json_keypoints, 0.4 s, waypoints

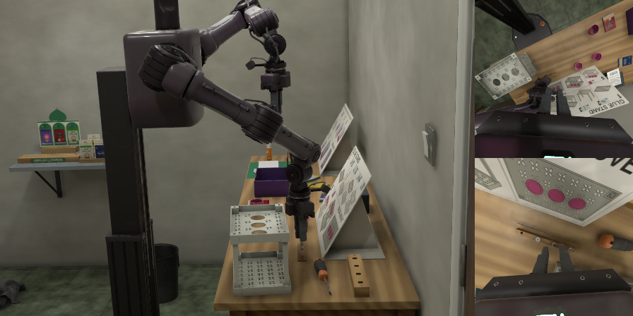R 422 53 62, 0 0 -100, 43 -90 0, 21. L 357 154 448, 0 0 -100, 47 88 0, 10. Base. Camera 419 -1874 787, -9 97 -23, 100 8 -5
{"right": {"points": [421.5, 53.2, 182.1, 413.2, 71.3, 62.1, 430.6, 34.6, 62.2]}, "left": {"points": [357.4, 154.0, 567.5, 363.9, 167.1, 447.5, 349.9, 141.0, 447.5]}, "base": [0.0, 0.0, 0.000]}

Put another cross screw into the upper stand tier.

{"right": {"points": [420.3, 51.5, 182.5, 412.1, 69.6, 62.4, 429.5, 32.9, 62.5]}, "left": {"points": [356.9, 152.7, 567.9, 361.3, 161.5, 447.9, 351.9, 143.9, 447.9]}, "base": [0.4, 0.6, 0.000]}
